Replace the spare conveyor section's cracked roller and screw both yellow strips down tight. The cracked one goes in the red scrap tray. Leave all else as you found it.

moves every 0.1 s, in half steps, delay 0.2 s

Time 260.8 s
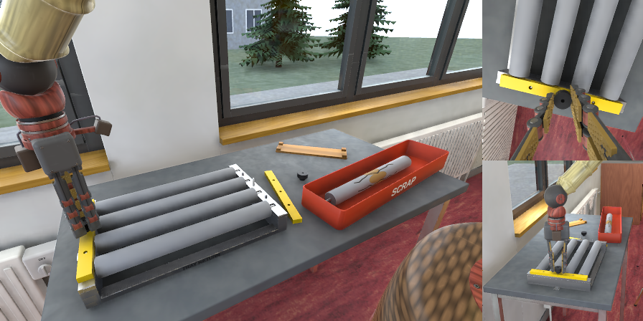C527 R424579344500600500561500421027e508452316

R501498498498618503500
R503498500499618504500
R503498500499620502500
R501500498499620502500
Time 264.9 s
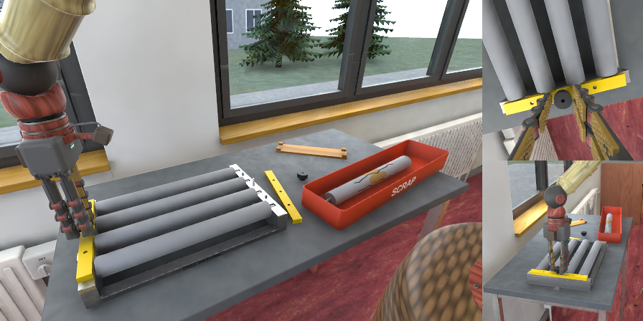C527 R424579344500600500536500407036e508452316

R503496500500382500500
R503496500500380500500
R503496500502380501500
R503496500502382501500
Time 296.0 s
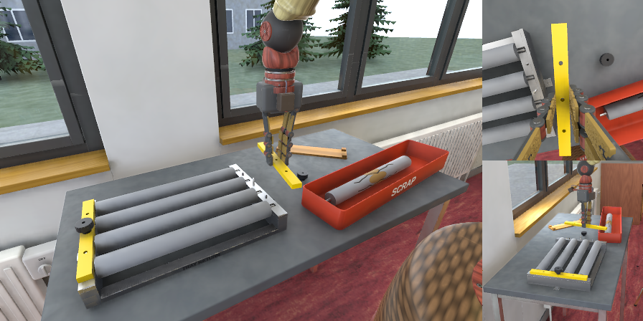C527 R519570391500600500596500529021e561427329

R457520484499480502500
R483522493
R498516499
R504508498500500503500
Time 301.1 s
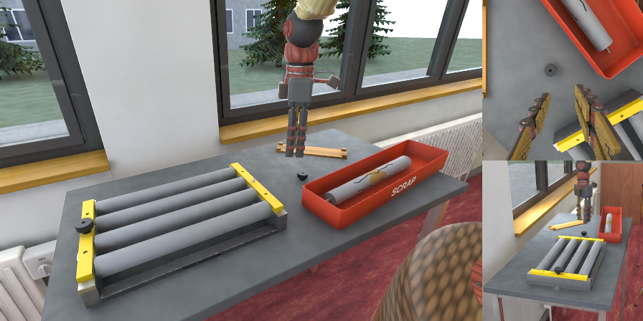C527 R536570408499600500473499404043e567429337

R526534516501600498500
R517532510500576500500
R512520504500550500500
R506504502500526500500
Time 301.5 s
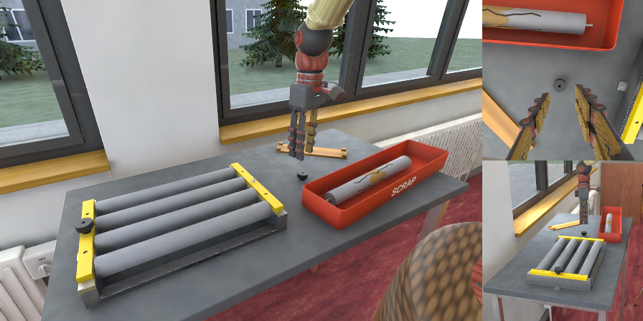C527 R542577412500600499417499445043e568433343

hold
R500496497
hold
hold
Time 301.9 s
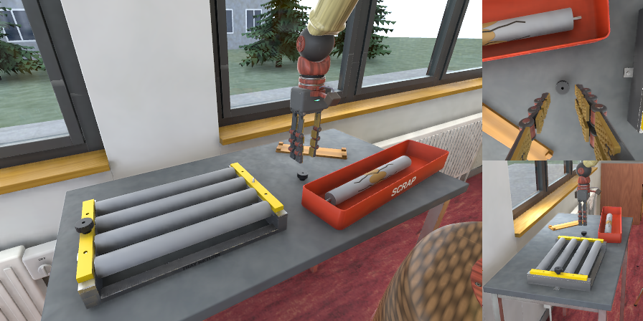C527 R543578413500600499411499455043e568433344

hold
R501510498
R503524500
R503544500
R501554498
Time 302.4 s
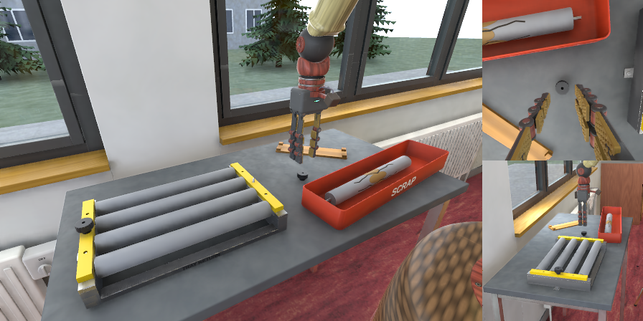C527 R543579413500600499411500454043e568434344

R500552497
R500538497503500500476
R501522498
R501512496
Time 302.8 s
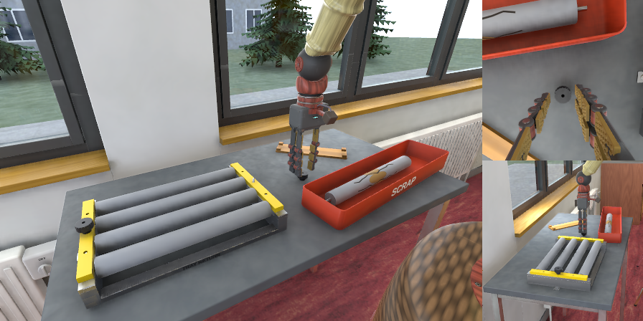C527 R543590413500600499411499454043e566440350

R500504497
hold
hold
R501496498
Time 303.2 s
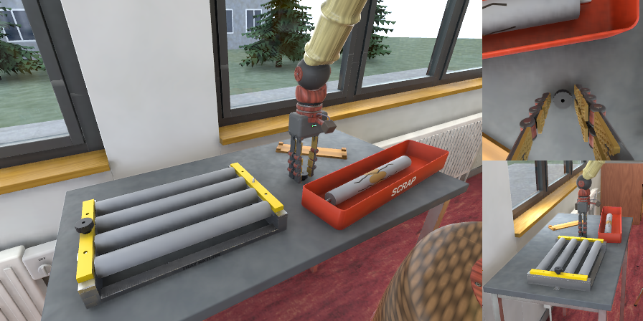C527 R543594413500600500411500454034e565442352

hold
hold
hold
R500486497
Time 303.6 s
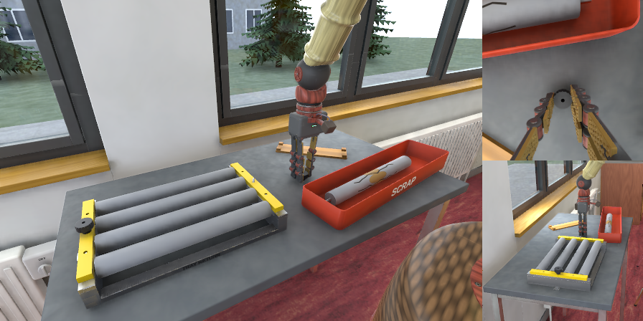C527 R543594413500600500411500454027e565442352

R500470497
R501444498
R501426496
R501414496500494500490
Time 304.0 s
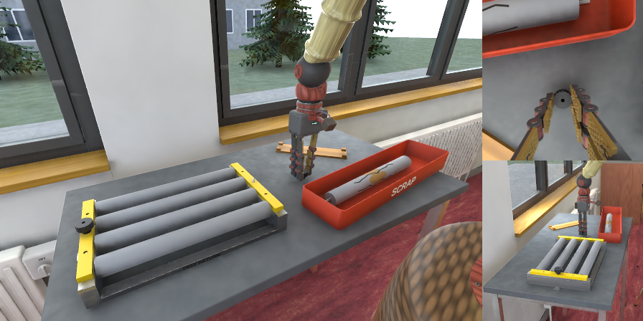C527 R543590413500600500411500454027e566438349

R496416495498482499500
R489434492498454499500
R479458485498424499500
R470482476500404500500
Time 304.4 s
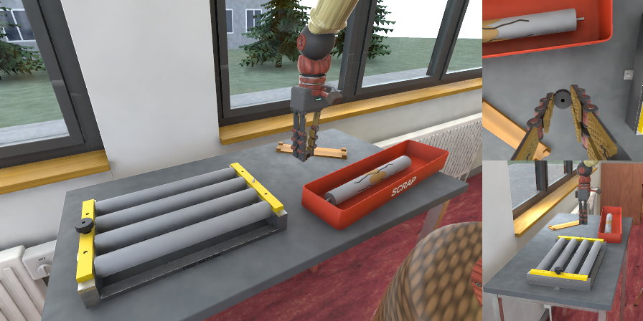C527 R542573412500600501416500445027e569430340

R462492471500394500500
R453498462500388500500
R444498458500388500500
R441496456500388500500
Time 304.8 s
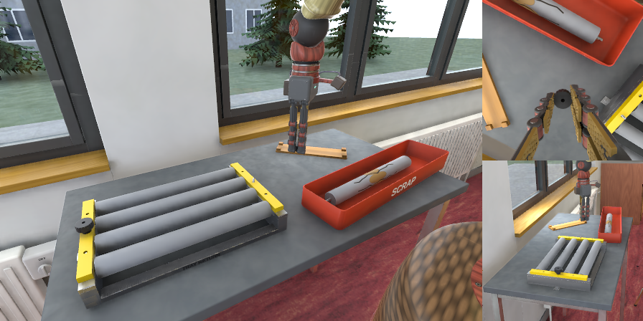C527 R535570407500600500475500403027e566429336

R439496455500388500500
R439498455500390500500
R442498457500390500500
R447496460499388502500
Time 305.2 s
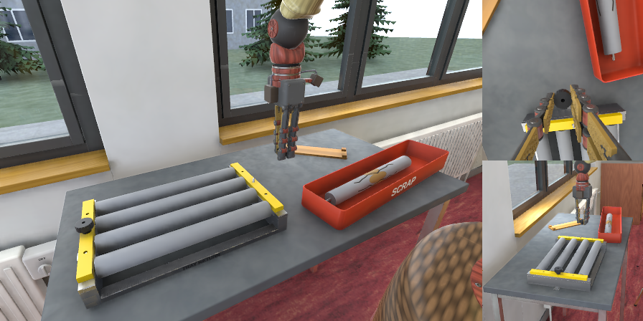C527 R522570398501600500556500417027e560428332

R454496465499388502500
R464498472500390500500
R472500478500394500500
R482508485499412502500
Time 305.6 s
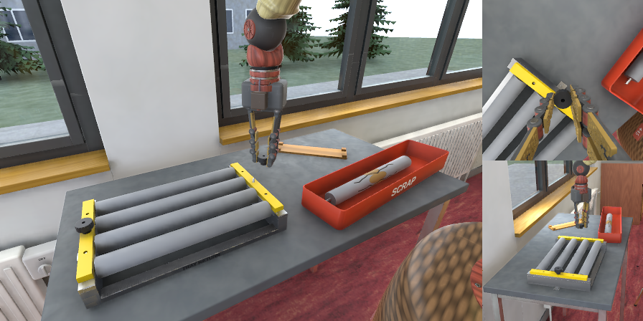C527 R512570391500600500597500476027e557428329

R490516490499436502500
R496520495500466500500
R501516498500488500500
hold
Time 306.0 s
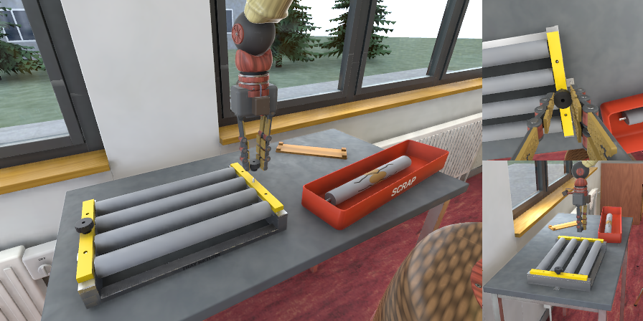C527 R507572387500600500592500540027e554429329

hold
R503496500
hold
hold
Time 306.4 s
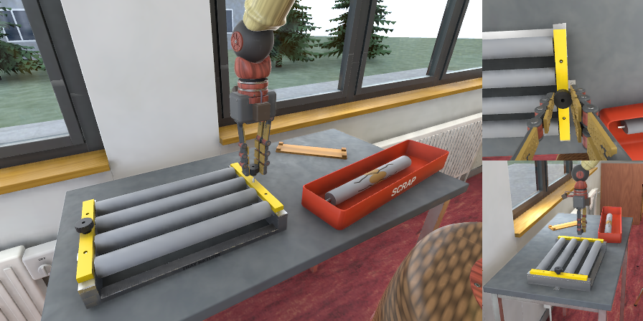C527 R507575387500600500589500545027e553430330

R501500498
R502504497
R504508498
R503512500
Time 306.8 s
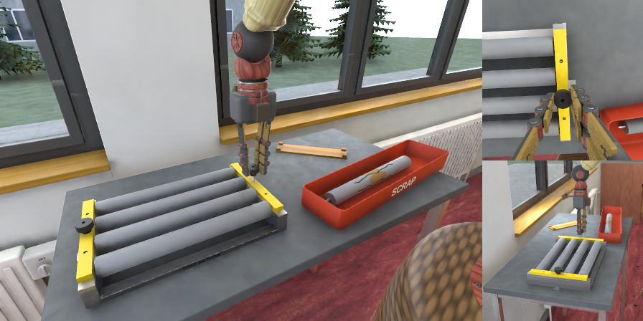C527 R506575387500600500589500545027e553430330

R503514500
R503512500
R503512500
R503514500
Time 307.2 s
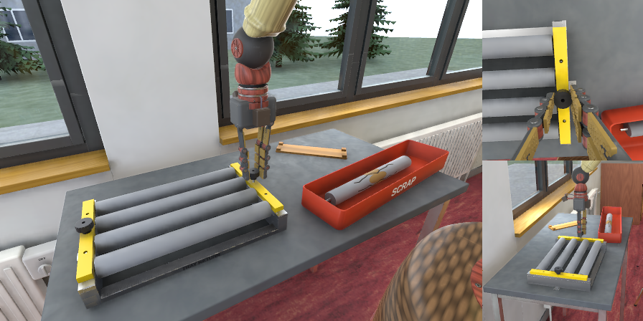C527 R507578387500600500589500545027e552431331

R503516500
hold
hold
R502500501502550501500
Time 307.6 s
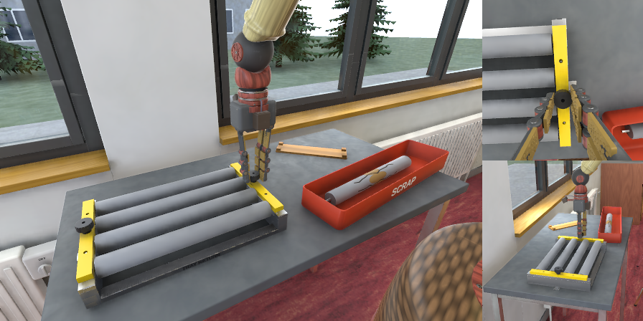C527 R507579387500600500589500545027e552432332

R500498500502600501500
R500498500502618501500
R500498500500620503500
R502498501500620503500
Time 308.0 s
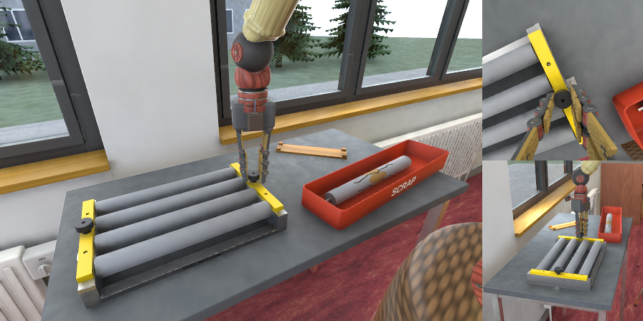C527 R507579387500600500599500488027e551432332

R502498501500620503500
R502498501500620503500
R502498501500622503500
R502500501500622503500
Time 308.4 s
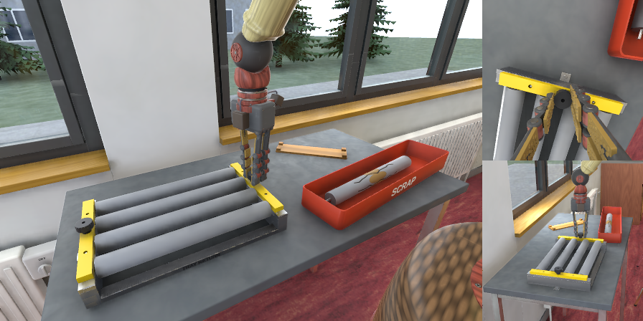C527 R506579387501600500562500422027e551432332

R502500501500620503500
R502500501500620503500
R502500501502620501500
R502500501502620501500
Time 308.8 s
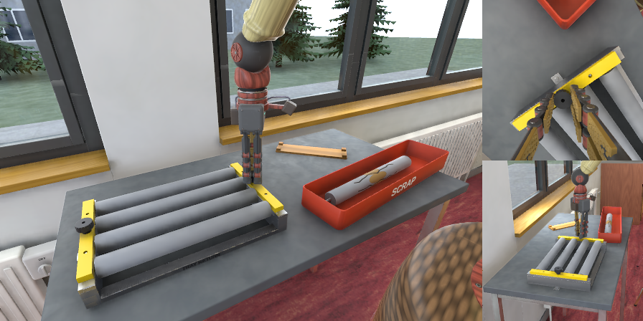C527 R506579387500600500467500406027e551433333

R503500500500622503500
R503500500502622501500
R503500500502620501500
R503500500500620503500
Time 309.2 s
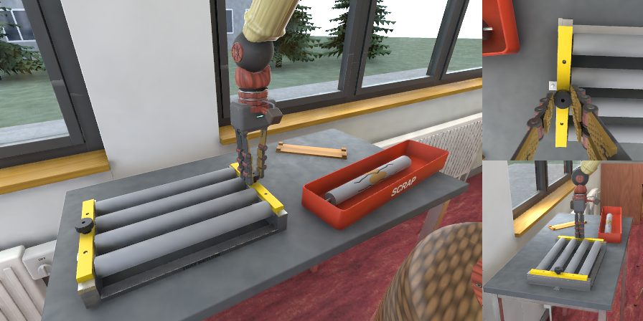C527 R507579387500600500409500458027e551433333

R503500500500620503500
R501500498500620503500
R501500498500620503500
R501500498500622503500
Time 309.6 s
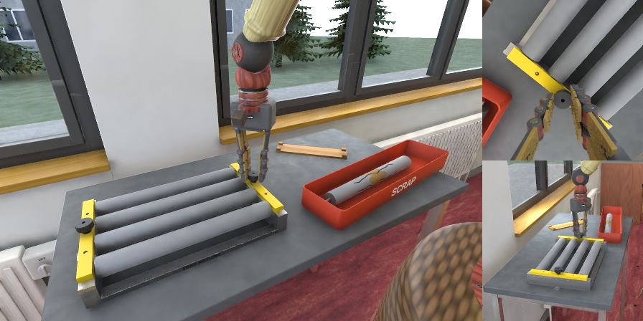C527 R507579387500600500416501554027e552432332

R501502498500622503500
R501502498500620503500
R501502498502620501510
R500502500502620501500
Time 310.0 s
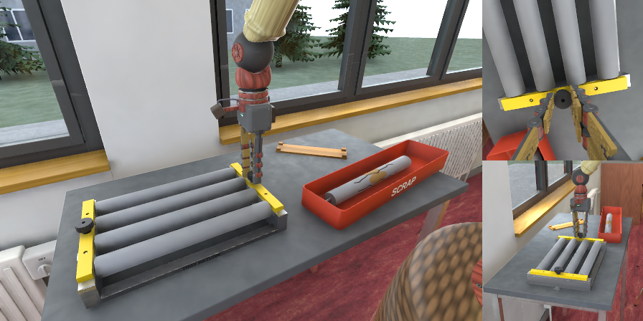C527 R507580387500600500479501598027e552432332

R500502500500612503500
R500500500502572501500
hold
R504494498
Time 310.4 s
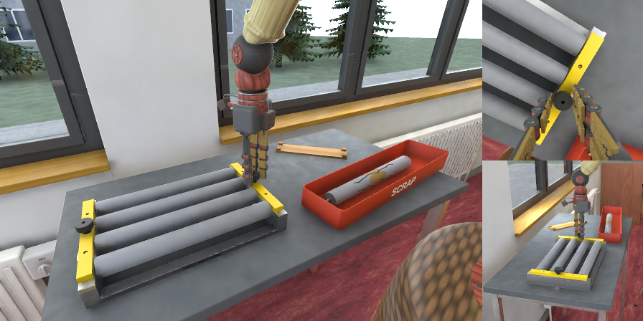C527 R506580387500600500558500582037e551433333

hold
hold
hold
R502496501500450500500
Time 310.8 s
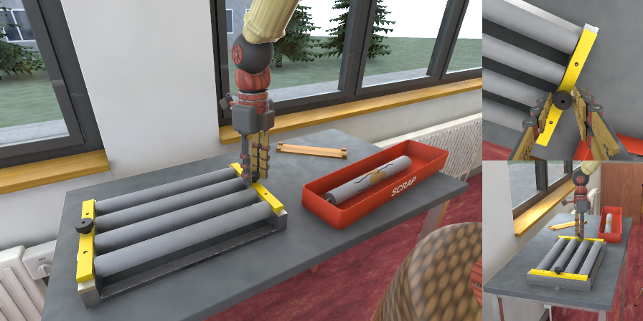C527 R507580387500600500561500579037e551433332

R502494501500400500500
R503492500500382500500
R503492500500382500500
R503494500500382500500
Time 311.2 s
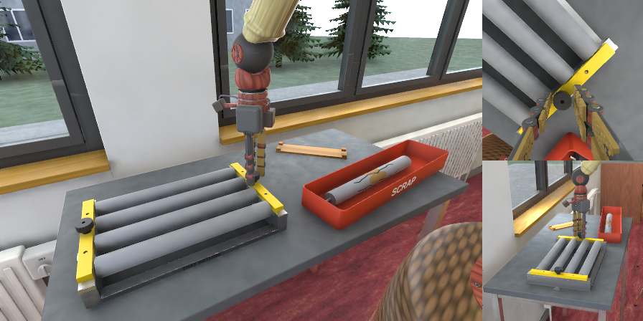C527 R506580387500600500518500598037e551432332

R503496500500382500500
R501498498501380498500
R501498498501380498500
R503498500500380500500
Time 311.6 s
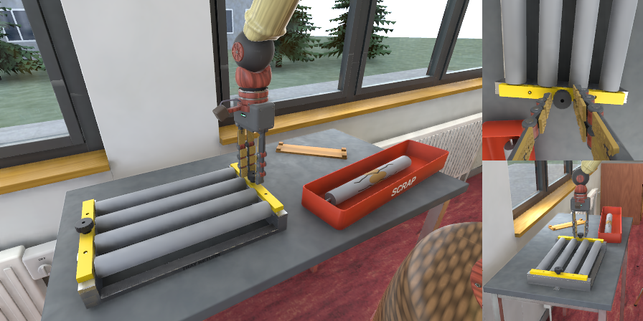C527 R507579387500600500435500576037e552432332

R503496500500382500500
R503496500500382500500
R503496500501380498500
R503498500501380498500
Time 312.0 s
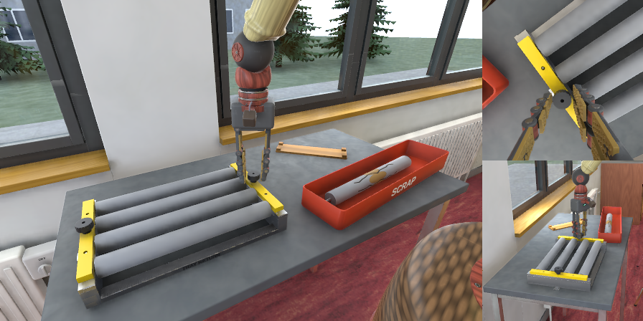C527 R506579387500600500400500496037e552432332

R503498500500382500500
R503498500500382500500
R503496500501380498500
R503496500501380498500
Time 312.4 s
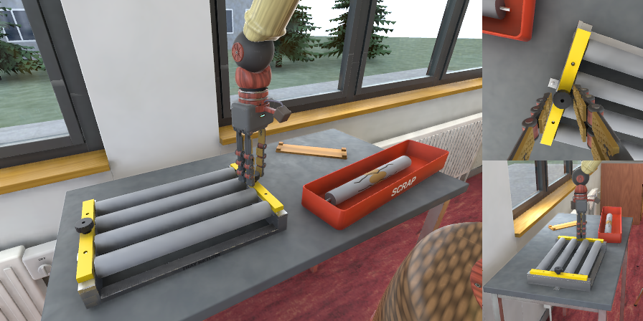C527 R507579387500600500450500413037e552432332

R501496498500382500500
R502498501500382500500
R502498501501380498500
R503498500501380498500
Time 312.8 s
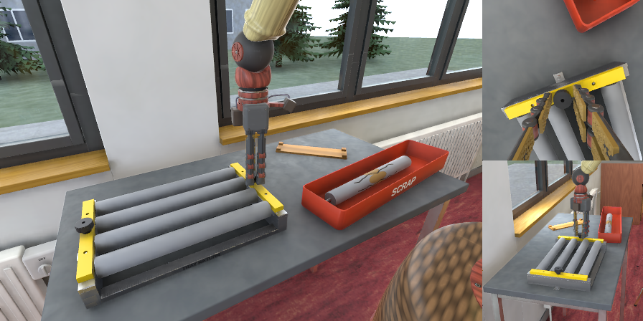C527 R507579387500600500526500403037e552432332

R501496498500380500500
R503496500500382500500
R503496500500382500483
R503498500500380500500
